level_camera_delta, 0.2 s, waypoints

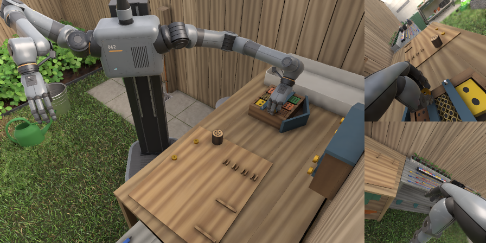R -518 592 729, 1 100 0, 37 -1 -93, 96, tips 17 -13 122, 29 106 123, 6 107 125, -18 107 121. L 398 850 965, -1 100 0, 63 1 78, 15, tips 18 -30 123, 25 -60 124, 6 -63 124, -13 -42 57. Base. Camera 946, -4 68 73, 100 5 0

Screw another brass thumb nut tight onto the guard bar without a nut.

R500500499500500500500t500500500 L503498498500556500486t501476492i499512495m500511495r500500500 B500500500
